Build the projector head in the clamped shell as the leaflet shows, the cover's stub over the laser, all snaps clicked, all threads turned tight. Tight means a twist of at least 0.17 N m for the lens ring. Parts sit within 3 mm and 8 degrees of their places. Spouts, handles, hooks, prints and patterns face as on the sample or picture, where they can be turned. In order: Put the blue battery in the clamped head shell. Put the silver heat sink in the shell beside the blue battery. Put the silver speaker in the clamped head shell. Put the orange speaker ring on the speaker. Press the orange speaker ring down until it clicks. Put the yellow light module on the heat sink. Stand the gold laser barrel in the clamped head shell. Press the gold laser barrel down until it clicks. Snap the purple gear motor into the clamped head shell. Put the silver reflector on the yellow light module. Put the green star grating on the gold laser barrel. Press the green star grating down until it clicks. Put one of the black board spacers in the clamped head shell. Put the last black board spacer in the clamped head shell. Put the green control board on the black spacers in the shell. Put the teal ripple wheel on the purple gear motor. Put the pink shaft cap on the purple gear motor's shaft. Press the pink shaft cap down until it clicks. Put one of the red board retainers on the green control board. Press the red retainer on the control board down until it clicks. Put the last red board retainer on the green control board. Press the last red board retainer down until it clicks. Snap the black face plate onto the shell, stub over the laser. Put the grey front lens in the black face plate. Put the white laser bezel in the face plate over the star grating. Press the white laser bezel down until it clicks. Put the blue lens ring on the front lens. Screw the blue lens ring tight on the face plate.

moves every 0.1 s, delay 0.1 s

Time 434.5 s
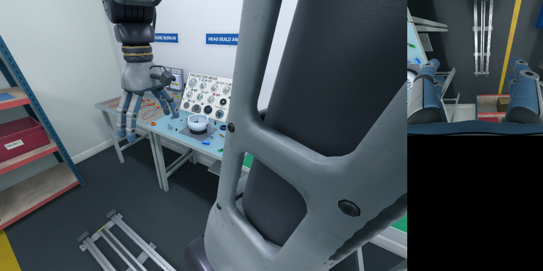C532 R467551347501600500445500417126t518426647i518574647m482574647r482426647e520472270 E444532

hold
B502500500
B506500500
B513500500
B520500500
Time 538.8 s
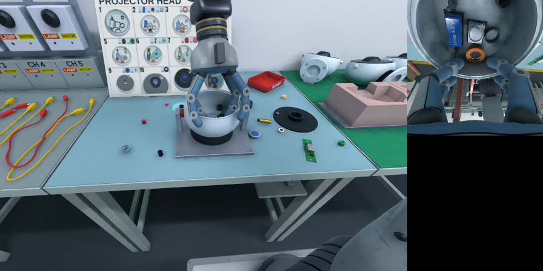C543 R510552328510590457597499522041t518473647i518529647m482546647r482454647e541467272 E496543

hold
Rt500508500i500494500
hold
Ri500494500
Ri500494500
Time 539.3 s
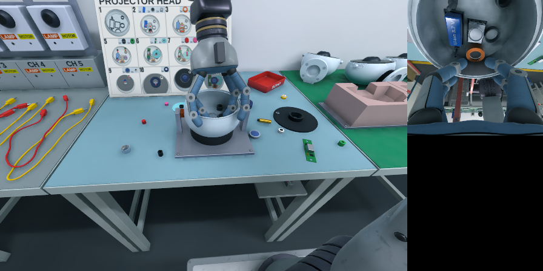C543 R510552328510590457597499522029t518479647i518525647m482546647r482454647e541467272 E496543

hold
hold
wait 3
R500501500
R501503500
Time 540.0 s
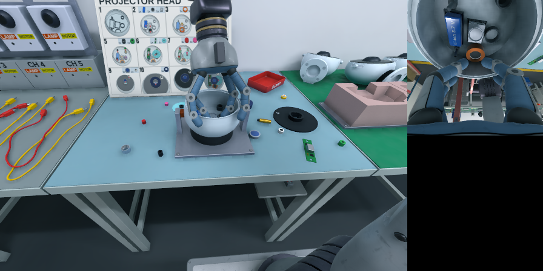C543 R510552328510590457597499522023t518480647i518520647m482546647r482454647e541467272 E496543

R501505499
R501506498
R501506499
R500505500
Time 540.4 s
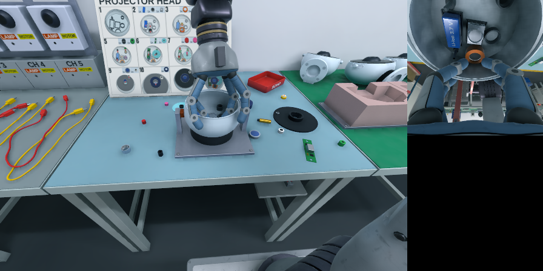C543 R511555327511590457597499522023t518480647i518520647m482546647r482454647e541467272 E496543

R500505500
R500507500
R500509500t501500500
R499510500t502500499
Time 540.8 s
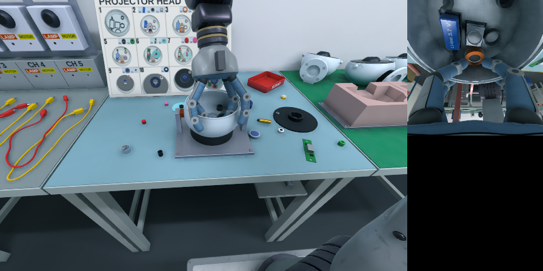C543 R511556328511590458597499522023t518480647i518519645m482546647r482454647e541467272 E496543

R499512500499500501500i500500503
R500514500t502501499i500498503
R499516500i500495503
R499500501499500500500
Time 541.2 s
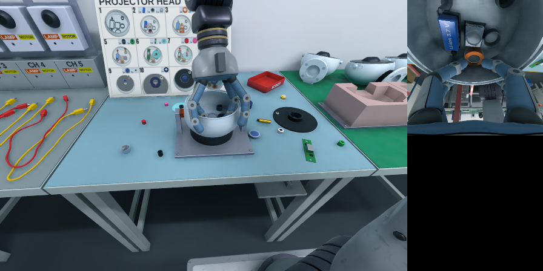C543 R511556328511590458598499522023t519479646i518519644m482546647r482454647e541467272 E496543

Rt499502501i500502503
Ri500504502
Ri500506501
Rt500499500i500508502
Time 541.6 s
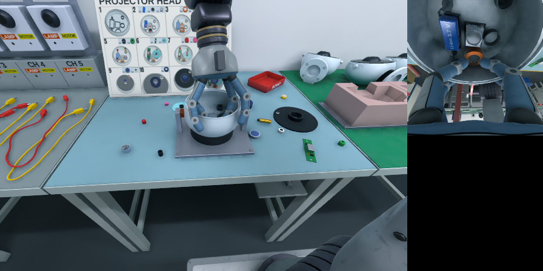C543 R511556328511590458598498522020t519481647i518517646m482546647r482454647e541467272 E496543

Ri500510502
R500501500499500501500i500512502
R500497500i500514503
R500490502i500514503
R498481506i500500501
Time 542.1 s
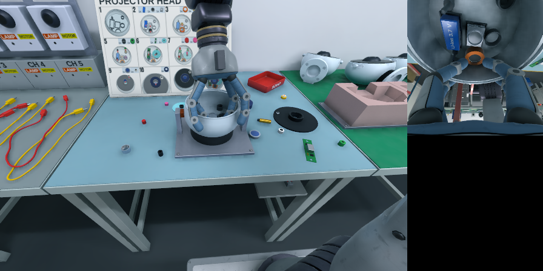C543 R511555328510590457598499522032t519480647i518528648m482546647r482454647e542467272 E496543

R498477508i500492499
R498478509i500490498
R498483507i500493498
R499492503i500496499
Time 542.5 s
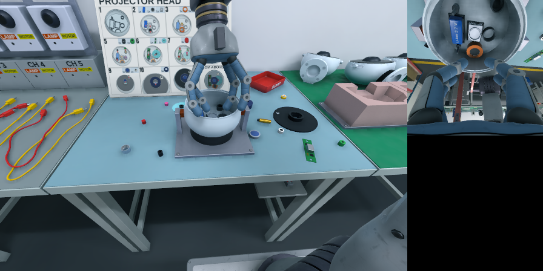C543 R510545331510590457598499522026t519480647i518522647m482546647r482454647e541468273 E496543

R500498500
hold
hold
R504497503500498501500t500489500i500511500m500485500r500515500
R510494507501497501500
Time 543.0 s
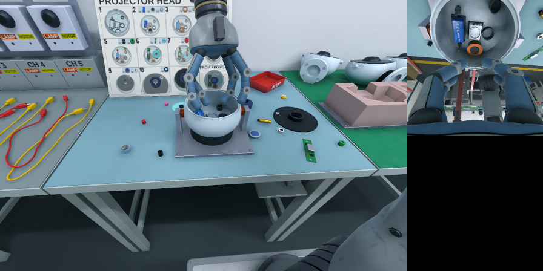C543 R510544331510590457598499522024t519480647i518520647m482546647r482454647e541468273 E496543

R519491514503495501500
R527490520504494501500
R530494523504494501500
R529499523504494501500
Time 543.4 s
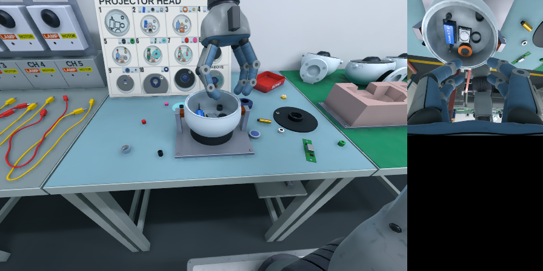C543 R518541337511591461596500529045t519469647i518530647m482532647r482468647e543467273 E496543

R529503522505491501500
R530507522507488502500
R534513524507487503500
R539517528507488503500
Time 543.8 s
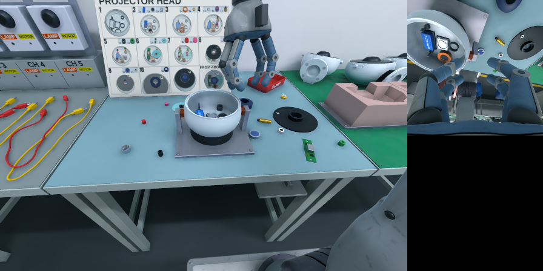C543 R533543349513595471590501543046t519469647i518531647m482531647r482469647e545468275 E496543

R541519531507489503500
R541518530507489503500
R540518530506489503500
R540519531506489504500
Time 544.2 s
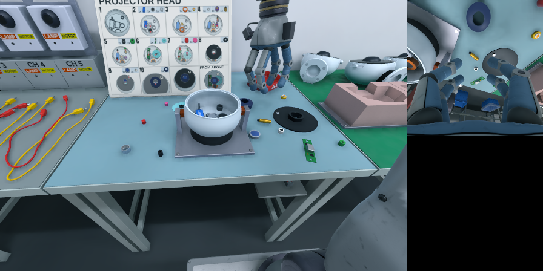C543 R550551362512598482581501558046t519469647i518531647m482531647r482469647e549469281 E496543

R541519531506488504500
R540518531506488504500
R539518530505489504500
R536517528505490504500
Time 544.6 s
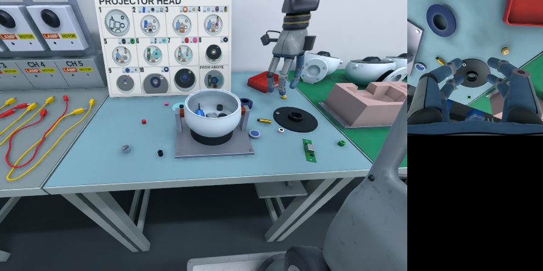C543 R568559376507599491570501571046t519469647i518531647m482531647r482469647e554472291 E496543

R529514522504492503500
R520509516503495502500
R511505509502497501500
R504502503
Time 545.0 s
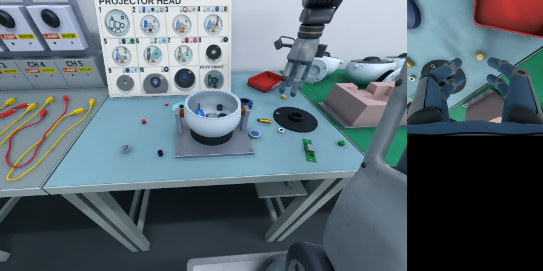C543 R578564385503600496563501578046t519469647i518531647m482531647r482469647e558475297 E496543

hold
hold
hold
hold
hold
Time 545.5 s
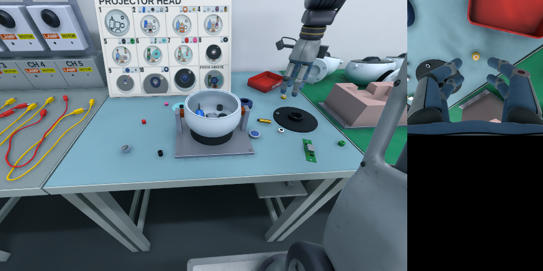C543 R579565385503600497562500579046t519469647i518531647m482531647r482469647e559475297 E496543

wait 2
R501503500t500504500i500496500m500496500r500504500
R501507500t500507500i500493500m500492500r500508500
R501512501t500510500i500489500m500489500r500511500
R501515501t500505500i500494500m500494500r500506500
R501516500i500498500
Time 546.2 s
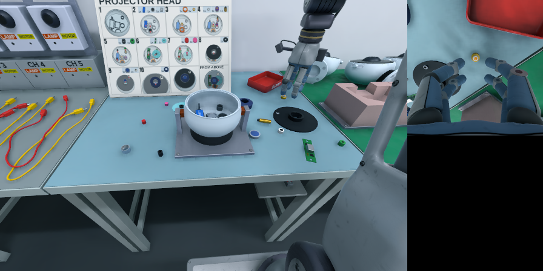C543 R580568386503600497562500579033t519476647i518525647m482525647r482475647e559476298 E496543

R501514500t500507498i500490497m500489497r500511497
R500508500t500502500i500498500m500498500r500502500
R500504500t500505499i500493498m500493498r500507498
Rt500498501i500503501m500503501r500497501
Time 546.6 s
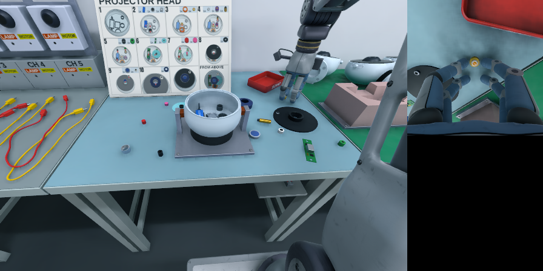C543 R580573386503600497562500578019t519482646i518517646m482516646r482484646e559476300 E496543

hold
hold
Rt500502501i500498501m500497501r500503501
Rt500504500i500496500m500495500r500505500
R500501500t500505500
